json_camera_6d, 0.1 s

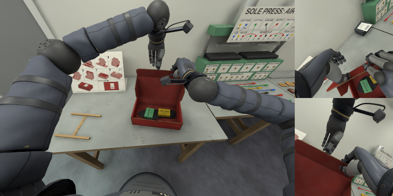R 126 -123 476, -12 3 99, 9 -99 4, 0, tips 16 38 124, 23 50 126, 5 51 124, -12 50 121, -27 52 110. L 57 -160 501, -1 79 62, -13 61 -78, 41, tips 15 -20 124, 21 -76 125, 4 -76 125, -12 -77 122, -27 -79 110. Base. Head 6 46. Camera 545, 0 -70 -72
{"right": {"position": [0.126, -0.123, 0.476], "rotation": [-0.988, -0.097, -0.119, 0.092, -0.995, 0.042], "gripper": 0.000, "thumb": [0.016, 0.038, 0.124], "index": [0.023, 0.050, 0.126], "middle": [0.005, 0.051, 0.124], "ring": [-0.012, 0.050, 0.121], "little": [-0.027, 0.052, 0.110]}, "left": {"position": [0.057, -0.160, 0.501], "rotation": [0.992, 0.089, -0.092, -0.127, 0.609, -0.783], "gripper": 0.041, "thumb": [0.015, -0.020, 0.124], "index": [0.021, -0.076, 0.125], "middle": [0.004, -0.076, 0.125], "ring": [-0.012, -0.077, 0.122], "little": [-0.027, -0.079, 0.110]}, "base": [0.000, 0.000, 0.000], "head": [0.100, 0.801]}

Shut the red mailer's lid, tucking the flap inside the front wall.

{"right": {"position": [0.125, -0.109, 0.480], "rotation": [-0.992, -0.069, -0.110, 0.082, -0.989, -0.122], "gripper": 0.000, "thumb": [0.018, 0.066, 0.111], "index": [0.019, 0.034, 0.118], "middle": [0.004, 0.048, 0.122], "ring": [-0.012, 0.048, 0.120], "little": [-0.026, 0.050, 0.109]}, "left": {"position": [0.055, -0.141, 0.505], "rotation": [0.992, 0.093, -0.087, -0.124, 0.536, -0.835], "gripper": 0.043, "thumb": [0.016, -0.018, 0.124], "index": [0.021, -0.076, 0.125], "middle": [0.004, -0.076, 0.125], "ring": [-0.012, -0.077, 0.122], "little": [-0.027, -0.079, 0.110]}, "base": [0.000, 0.000, 0.000], "head": [0.100, 0.801]}
